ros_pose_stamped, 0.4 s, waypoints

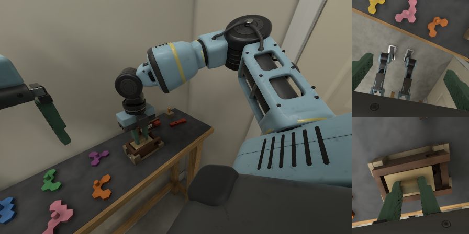R 500 -287 63, 0 0 -100, -18 -98 0, 25. L 431 -34 250, 0 0 -100, 0 -100 0, 110. Base. Camera 190 -72 394, 49 -68 -55, -81 -59 0
right_pose: {position: {x: 0.5001, y: -0.2870, z: 0.0628}, orientation: {x: -0.996, y: 0.089, z: -0.001, w: 0.001}}
right_gripper: {position: 0.0250}
left_pose: {position: {x: 0.4310, y: -0.0343, z: 0.2504}, orientation: {x: 1.000, y: 0.001, z: 0.000, w: 0.000}}
left_gripper: {position: 0.1100}
base: {forward: 0.0000, left: 0.0000, turn_left: 0.000}

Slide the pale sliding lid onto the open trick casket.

right_pose: {position: {x: 0.5014, y: -0.2806, z: 0.0629}, orientation: {x: -0.996, y: 0.088, z: -0.002, w: 0.000}}
right_gripper: {position: 0.0128}
base: {forward: 0.0000, left: 0.0001, turn_left: 0.000}
